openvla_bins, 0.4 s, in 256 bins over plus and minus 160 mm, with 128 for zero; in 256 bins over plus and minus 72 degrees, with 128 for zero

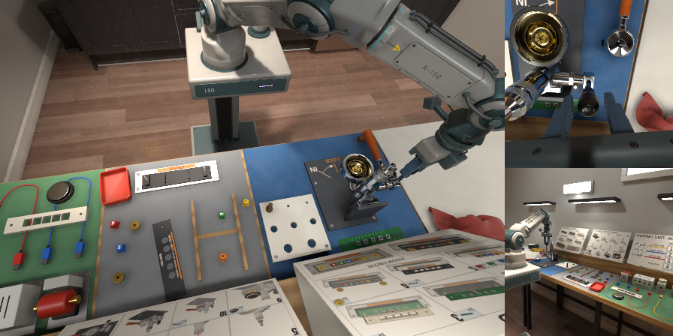R 401 3 610, -6 49 87, 93 -29 23, 38. Base. Camera 707, 6 -50 -87

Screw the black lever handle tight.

128 128 128 128 128 128 38 128 128 128
